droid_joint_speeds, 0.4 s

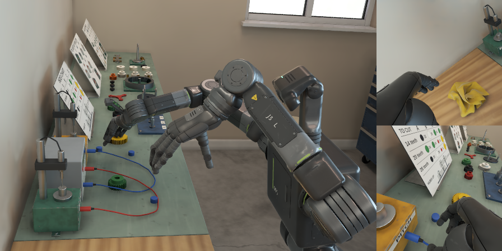R joints 122 58 -120 83 -123 75 -49, 627 -507 938, 50 0 -87, 1 -100 0, 22, tips 15 21 124, 15 72 125, 6 43 74, -10 41 65, -22 39 59. L joints 150 49 -93 93 101 -98 45, 450 244 1230, 0 0 -100, -100 0 0, 96, tips 15 12 123, 21 -106 124, 4 -106 125, -13 -107 122, -28 -104 102. Torso joints 199. Base. Camera 596 1061 1663, -17 -91 -38, -99 15 8

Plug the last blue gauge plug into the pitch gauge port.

[0.27, 0.39, 0.05, 0.35, -0.05, 0.22, -0.21, 0.78, 0.000, 0.000, 0.000, 0.000, 0.000, 0.000, 0.000, 0.000, 0.000, 0.000, -0.003, 0.001, 0.000, 0.000, 0.000, 0.00, 0.00, 0.00, -0.01, 0.00, 0.00, -0.01, 0.00, 0.000, 0.000, 0.000, 0.000, 0.000, 0.000, 0.000, 0.000, 0.000, 0.000, 0.000, 0.000, 0.000, 0.000, 0.000, -0.001, 0.000, 0.000, 0.000]
